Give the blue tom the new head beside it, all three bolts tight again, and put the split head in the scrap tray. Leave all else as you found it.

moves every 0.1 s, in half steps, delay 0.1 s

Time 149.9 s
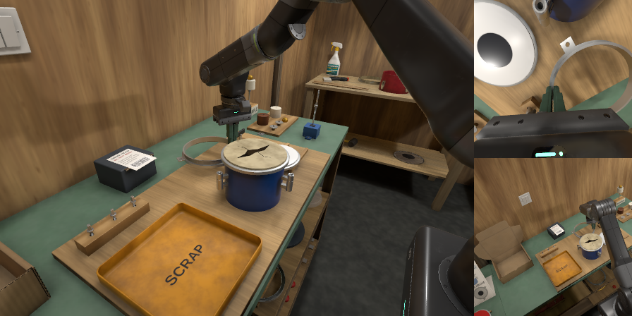C530 R493594432501600500413501451002e532482366

R501522498
R501516498
R501514498
hold
R501500498
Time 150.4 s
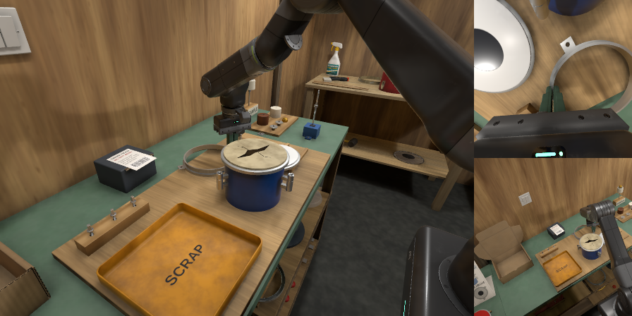C530 R493599432500600500413500451002e531485367

hold
hold
hold
R500498496
hold
hold
hold
R501500498500500500522
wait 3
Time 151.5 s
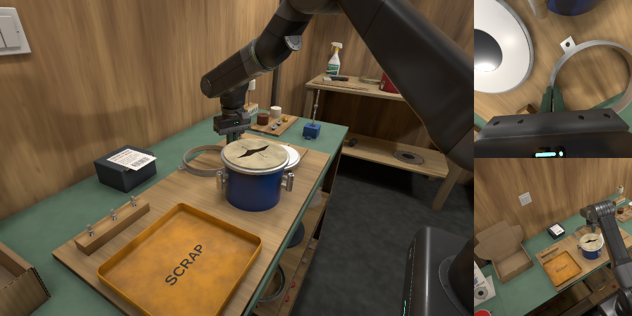C530 R493599432500600500413500451002e530485367

hold
hold
hold
hold
R501482498
R502464496499500502495
